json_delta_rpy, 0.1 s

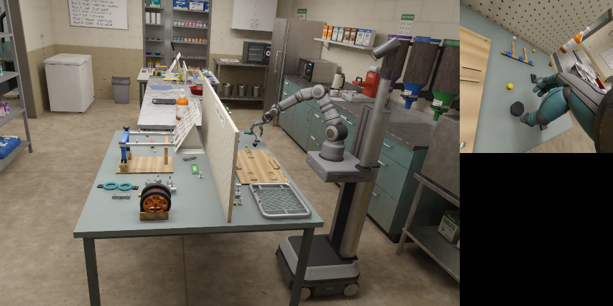R 437 -369 95, -1 0 -100, 76 -65 -1, 49, tips 12 9 104, 18 70 105, 3 70 105. Base. Camera 1050 1696 831, -19 -90 -38, -98 18 8

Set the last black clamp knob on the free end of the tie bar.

{"arm": {"position": {"x": -0.1, "y": -1.3, "z": -1.3}}}
